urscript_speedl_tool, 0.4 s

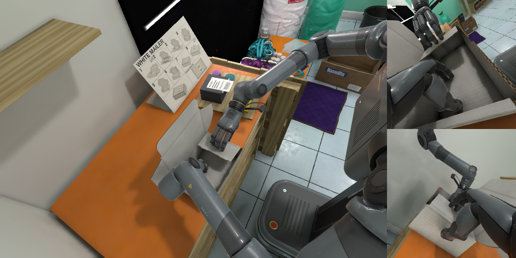R 24 699 413, -32 86 -39, -46 -50 -73, 60, tips 17 9 123, 27 85 124, 6 85 124, -16 85 121. L -88 762 296, -1 100 1, -41 0 -91, 63, tips 17 -8 124, 27 -87 125, 6 -87 124, -16 -90 121. Camera 1641, -12 81 57, 99 14 0

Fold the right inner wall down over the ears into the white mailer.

speedl(in_tool([-0.002, 0.002, 0.006, 0.00, 0.00, 0.00]), a=5) # right
rq_move(95) # right
set_thumb([0.000, 0.000, 0.000]) # right
set_index([0.000, -0.003, 0.000]) # right
set_middle([0.000, 0.002, 0.002]) # right
set_ring([0.000, 0.000, 0.000]) # right
speedl(in_tool([0.000, 0.001, 0.000, 0.00, 0.00, 0.00]), a=5) # left
rq_move(79) # left
set_thumb([-0.001, 0.010, -0.001]) # left
set_index([0.000, -0.004, 0.000]) # left
set_middle([0.000, -0.005, 0.000]) # left
set_ring([0.000, 0.000, 0.000]) # left
